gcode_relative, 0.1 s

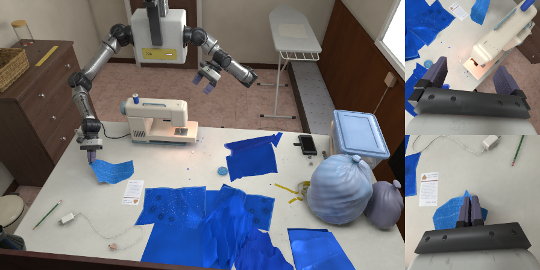R 728 -265 137, 73 8 -68, 11 -99 0, 3. L 423 272 391, 43 -59 -68, -81 -59 -1, 94. Base. Camera 1619 356 1186, -72 -5 -69, -6 100 -1

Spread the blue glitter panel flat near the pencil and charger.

T1 G91 G1 X0.8 Y-15.8 Z-14.8 A0.2 B0.0 C-0.3 S0.4
